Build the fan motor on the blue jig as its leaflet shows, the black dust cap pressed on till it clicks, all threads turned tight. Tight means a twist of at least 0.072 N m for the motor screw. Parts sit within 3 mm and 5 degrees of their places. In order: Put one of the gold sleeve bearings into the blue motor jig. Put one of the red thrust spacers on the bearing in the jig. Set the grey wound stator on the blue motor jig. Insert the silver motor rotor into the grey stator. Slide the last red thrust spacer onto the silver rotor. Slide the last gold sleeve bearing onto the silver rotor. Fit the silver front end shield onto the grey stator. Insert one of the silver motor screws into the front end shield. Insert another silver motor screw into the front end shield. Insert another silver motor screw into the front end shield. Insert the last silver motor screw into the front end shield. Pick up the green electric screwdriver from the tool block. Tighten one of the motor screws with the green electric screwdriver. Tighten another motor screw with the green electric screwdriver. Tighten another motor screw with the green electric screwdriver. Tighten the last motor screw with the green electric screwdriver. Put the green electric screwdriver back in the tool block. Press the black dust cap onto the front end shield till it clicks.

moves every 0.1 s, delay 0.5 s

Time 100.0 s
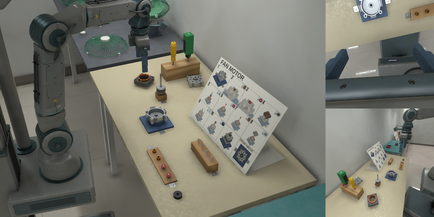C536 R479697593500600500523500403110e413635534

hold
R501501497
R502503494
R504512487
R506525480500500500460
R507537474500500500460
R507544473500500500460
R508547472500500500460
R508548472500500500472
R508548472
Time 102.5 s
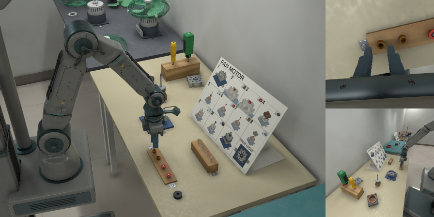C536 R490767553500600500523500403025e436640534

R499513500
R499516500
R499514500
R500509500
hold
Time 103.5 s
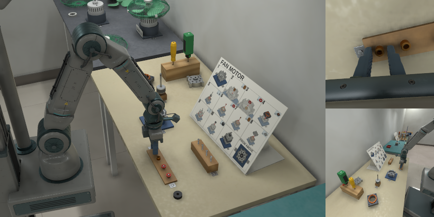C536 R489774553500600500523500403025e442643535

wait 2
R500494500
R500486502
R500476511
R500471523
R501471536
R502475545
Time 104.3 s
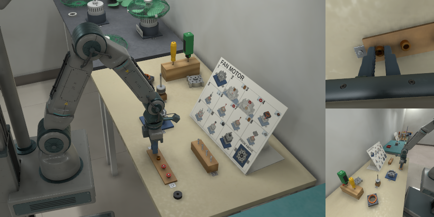C536 R489774553500600500523500403015e442643535

R503481551
R502486554
R502490555
R502492555
R503496551
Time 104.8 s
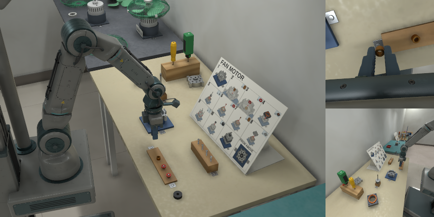C536 R490762564500600500523500403015e434640536

R503500546
R502504533
R500506520
R500504508
hold
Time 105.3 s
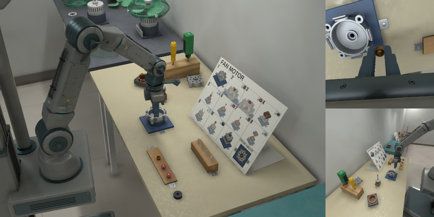C536 R491755591500600500523500403015e436642545

hold
hold
hold
R500505500
R499511500
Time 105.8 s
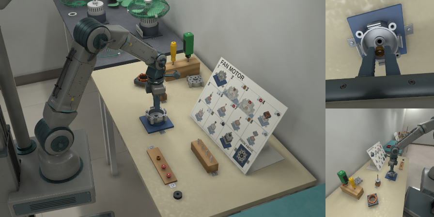C536 R491757604500600500523500403015e441646552

R499518500
R499520500
R499517500
R499513500
R500509500
R500507499
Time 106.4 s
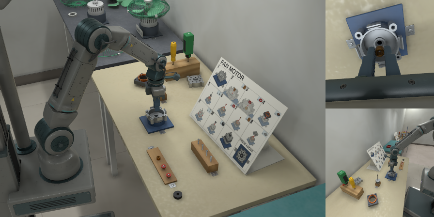C536 R491760604500600500523500403015e442647553

R500504500
R500502500
hold
hold
R500501500500500500510
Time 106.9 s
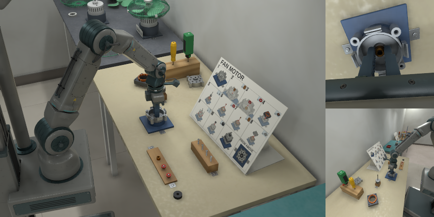C536 R491768604500600500523500403015e445650556

R500501500500500500509
hold
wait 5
R500496500
R500489500
R500482497
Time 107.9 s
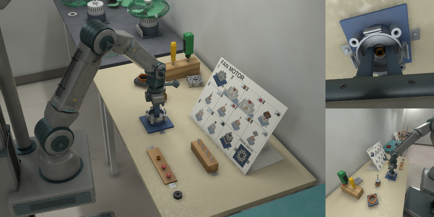C536 R491768604500600500523500403024e445650556

R501478492500501500500
R502479480500502500500
R504484463500503500500
R506491450500503500504
R507496443500503500500
R506500442500504500500
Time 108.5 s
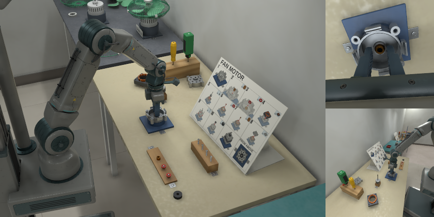C536 R491765603500600500523500403024e444649555

R506503441500504500500
R506505441500504500500
R507506441499503501500
R507507442499504500500
R506509442500504500500
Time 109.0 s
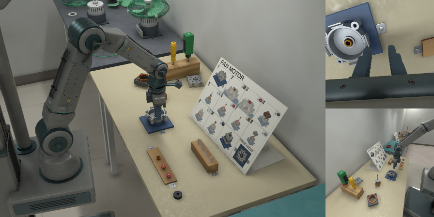C536 R493758584500600500519500402028e438643544

R506511444500504500500
R506513447500503500500
R505514458499503500500
R503512472
R502509486
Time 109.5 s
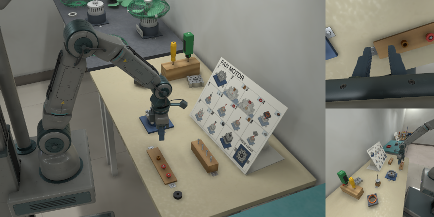C536 R497760554500600500512500401028e436640534

hold
R500501499
hold
hold
R499507500
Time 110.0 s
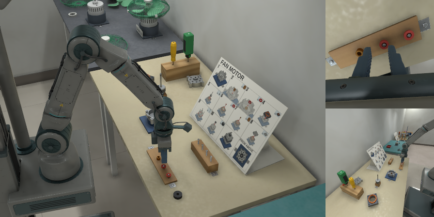C536 R499766531500600500507500400028e440642527

R498515500
R498519500
R499516500
R500509500
hold
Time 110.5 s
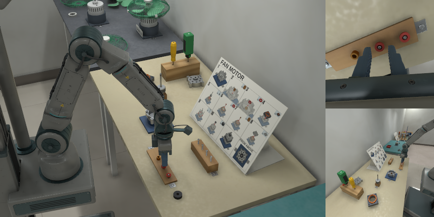C536 R499768530500600500507500400028e441642527

hold
R500499500500500500472
hold
hold
hold
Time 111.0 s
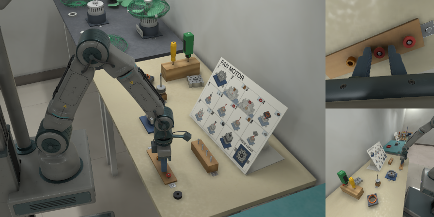C536 R499775530500600500507500400028e446645527

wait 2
R500494500
R500486502
R499477510
R497473522
R496474536
R495477547
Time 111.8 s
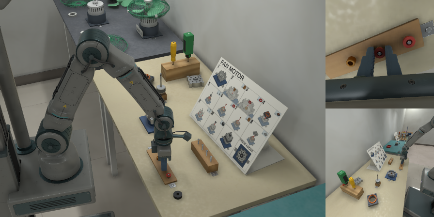C536 R499774530500600500507500400018e446645527

R494482553
R494486555
R494490555
R495492555
R494493556
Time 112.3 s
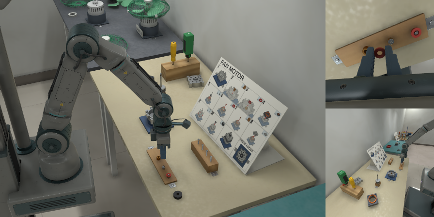C536 R498764538500600500507500400018e437641530

R494495556
R494497556
R495498555
R495501552
R495504547
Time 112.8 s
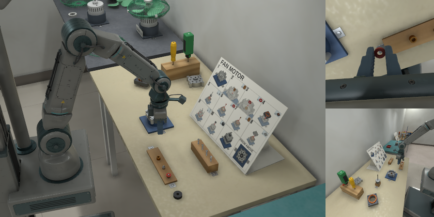C536 R495757565500600499507499400018e434640538

R496506534
R498507520
R499505508
hold
hold
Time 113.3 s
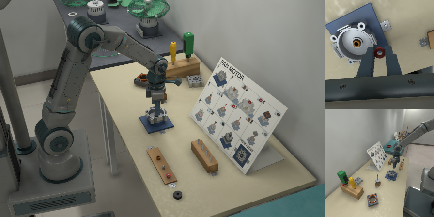C536 R492755593500600499507499400018e437644548

hold
hold
R501506500
R501513500
R500519500
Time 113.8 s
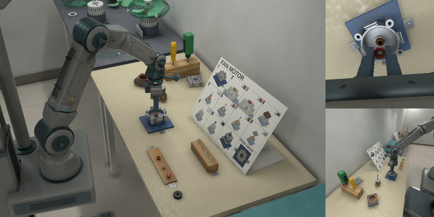C536 R491758604500600500507500400018e440646554

R500520500
R500516500
R500511500
hold
R499502499
hold
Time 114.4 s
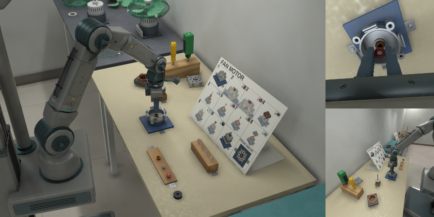C536 R491763604500600500507500400018e442648555

R500500500
R500500500500500500510
hold
hold
hold
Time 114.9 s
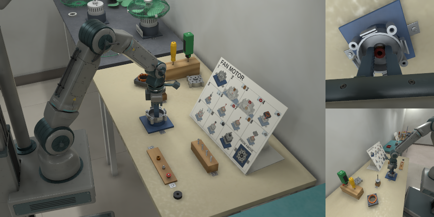C536 R491767604500600500507500400018e444650557

R500499500
R500493500
R500486501
R497479505500497500500
R493475512500492500500
R486477526500487500500e494497500
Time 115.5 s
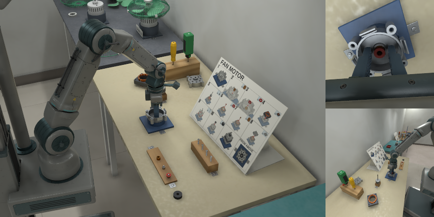C536 R491767603500600500507500400028e444650557

R481482540500484500540
R479489549500482500540
R480493553500481500540
R482497555500481500530
R484499556500481500500
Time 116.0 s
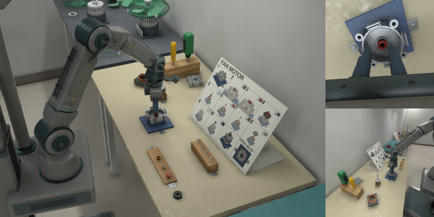C536 R490760606500600500511500401028e441647555

R487501556500481500500
R489501556500481500500
R492503557500481500500
R493504558501481500500
R496505557501481500500
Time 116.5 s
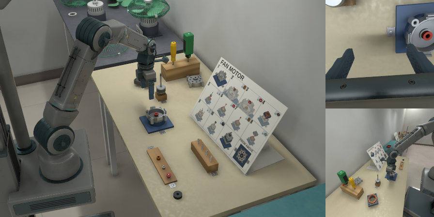C536 R480754630500600500541500409096e441651563

R498506556501481500500
R501509554500482500500
R503511549501484500500
R503511534501488500500
R503509519501492499500
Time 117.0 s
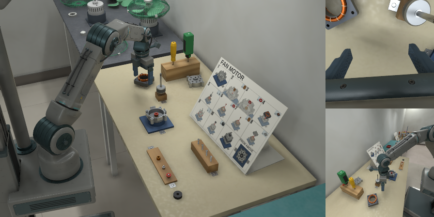C536 R474755659500600499569500428096e445665581

R502505508
hold
hold
hold
hold
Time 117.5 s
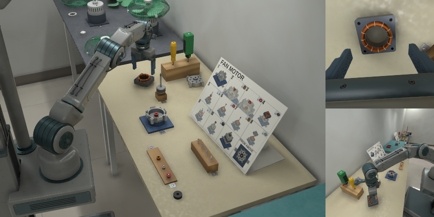C536 R474760683499600499587500451096e446690601

hold
R499507500
R499516499500501500500
R499524499500502500500
R500526498500502500500
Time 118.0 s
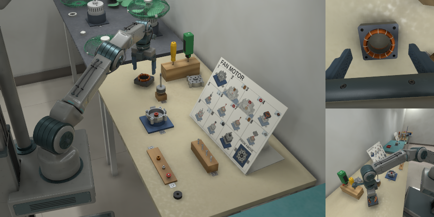C536 R475762685500600500589500454096e445693603

R500523499
R500517500
R500509500
hold
hold
R500499500500500500460
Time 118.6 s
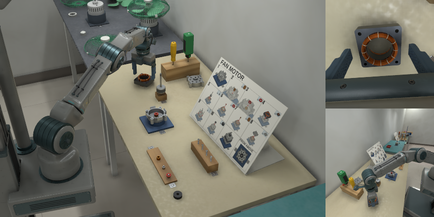C536 R474770685500600500588500452096e446694603

R500499500500500500460
R500500500500500500460
R500500499500500500490
R500500499500500500490
R500500499500500500490
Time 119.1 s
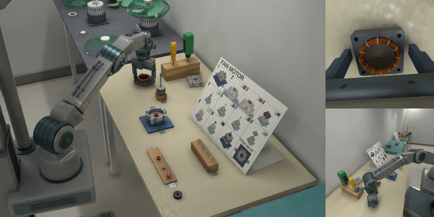C536 R474775685500600500588500452096e447696603

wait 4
R500493499500501500500
R500485497500503500500
R499471489500506500500
R497462478500508500500
R498458465501510500500
R498463455500511500500
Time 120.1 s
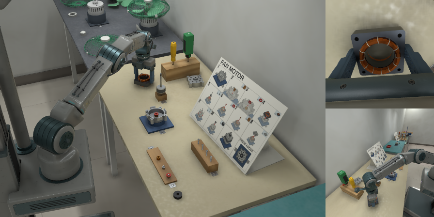C536 R474775685500600500588500452078e447696603

R500470448500512500500
R501476446500512500500
R504480446500512500500e496461458
R506481445500512500500
R509484445500512500500
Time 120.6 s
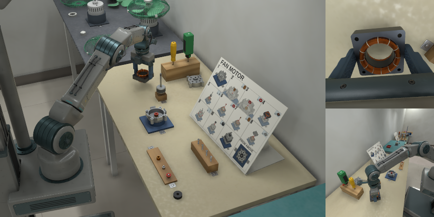C536 R473763677500600500582500443078e446682596

R510485445499511500500
R513487445499511500500
R515489446500512500500
R518491446500512500500
R519492447500511500500
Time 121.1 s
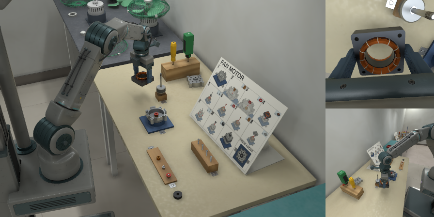C536 R475751650500600500568500427078e444659574

R520495451499511500500
R520498456499510500500
R516503470500507500500
R510505482500505500500
hold
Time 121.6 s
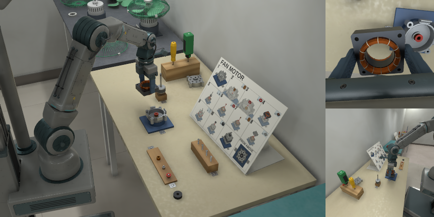C536 R482746623501600500551500414078e439647556

hold
hold
hold
R500505500
R500513500
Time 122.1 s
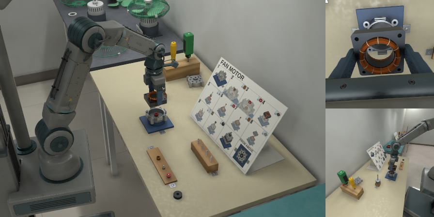C536 R491747604501600500538500408078e437644549

R500523500
R501526500
R500523500
R500515499
R499509499
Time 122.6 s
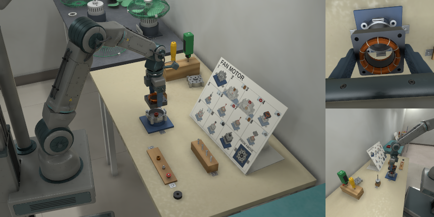C536 R491749604501600499537499407078e438644549

R500506499
hold
R500499500
hold
hold
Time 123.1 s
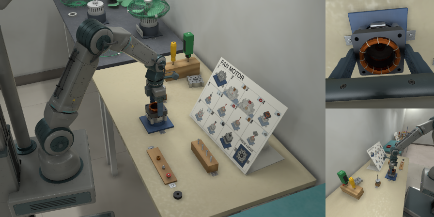C536 R491761604500600500538499407078e443648552

R500501500500500500512
hold
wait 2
R499496499
R500490500
R500480503500498500500
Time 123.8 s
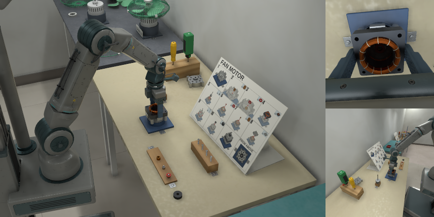C536 R491763604500600500538500407078e444648553

R501469510500494500500
R502463521500489500500
R504465535500486500500
R505471545500484500460
R506476551500484500460
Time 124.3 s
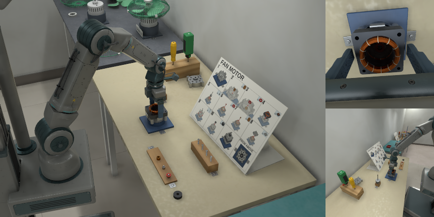C536 R491761604500600500538500407090e443648553

R506480553500484500460
R507484554500484500463
R507488553500484500500
R506492550500485500500
R505497541501488500500
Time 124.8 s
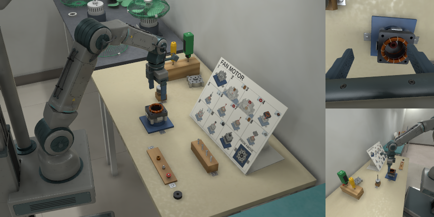C536 R492745617501600500554499416090e442648555

R503502528501492500500
R502504514501495500500
R501502505500498500500
hold
hold
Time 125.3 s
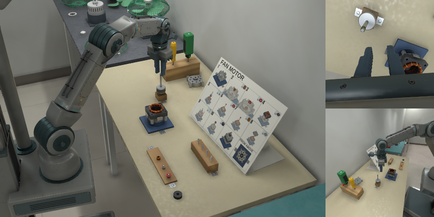C536 R496737643500600499575499434024e450660570

hold
R499508501
R498517501
R498529501
R499535500
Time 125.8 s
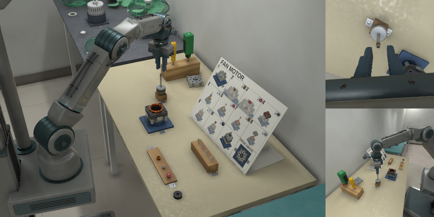C536 R496738651500600500580500441024e452666576

R500532500
R500523500
R500510500
R500503500
hold
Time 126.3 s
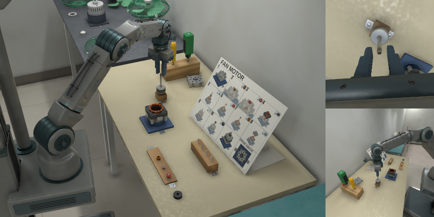C536 R496747652500600500580500441024e453667577

R500500500500500500476
hold
hold
hold
hold
hold
